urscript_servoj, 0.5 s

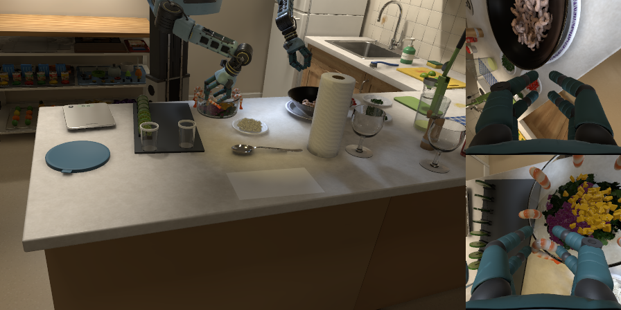R joints 64 24 -87 62 82 -103 -26, 441 -198 1004, -49 -20 -85, 31 87 -38, 28, tips 18 -23 131, 19 21 130, -19 27 131, -19 -28 131. L joints 70 70 -96 118 34 -59 77, 511 308 1073, 57 12 -81, -80 -13 -58, 15, tips 19 16 131, 19 -15 131, -19 -16 131, -19 15 131. Torso joints 914. Base. Camera 1549 -1264 1570, -59 65 -47, 71 70 9
servoj([1.1254, 0.4138, -1.5126, 1.0774, 1.4282, -1.7962, -0.4583]) # right
rq_move(192) # right
set_thumb([0.018, -0.023, 0.131]) # right
set_index([0.019, 0.021, 0.130]) # right
set_middle([-0.019, 0.027, 0.131]) # right
set_ring([-0.019, -0.028, 0.131]) # right
servoj([1.2143, 1.2277, -1.6699, 2.0559, 0.5983, -1.0358, 1.3405]) # left
rq_move(221) # left
set_thumb([0.019, 0.016, 0.131]) # left
set_index([0.019, -0.015, 0.131]) # left
set_middle([-0.019, -0.016, 0.131]) # left
set_ring([-0.019, 0.015, 0.131]) # left
set_torso([0.914])
set_base([0.000, 0.000, 0.0000])

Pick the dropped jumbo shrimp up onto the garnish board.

rq_move(133) # right
set_thumb([0.019, -0.035, 0.131]) # right
set_index([0.019, 0.035, 0.131]) # right
set_middle([-0.019, 0.035, 0.131]) # right
set_ring([-0.019, -0.035, 0.131]) # right
set_index([0.019, -0.016, 0.131]) # left
set_ring([-0.019, 0.016, 0.131]) # left
set_base([0.000, 0.000, 0.0002])
